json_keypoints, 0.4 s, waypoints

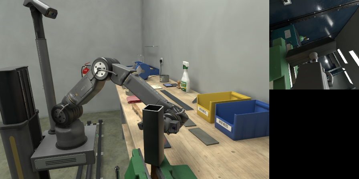R 394 -480 206, -57 -79 23, 13 19 97, 0. Base. Camera 282 -891 425, 14 96 -24, 99 -15 -4
{"arm": {"points": [462.6, -385.5, 177.9, 392.5, -481.6, 196.2, 395.1, -477.7, 215.6]}, "base": [0.0, 0.0, 0.000]}

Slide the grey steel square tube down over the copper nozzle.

{"arm": {"points": [461.9, -385.6, 170.4, 391.8, -481.8, 188.5, 394.4, -478.0, 207.9]}, "base": [-0.1, 0.3, 0.000]}
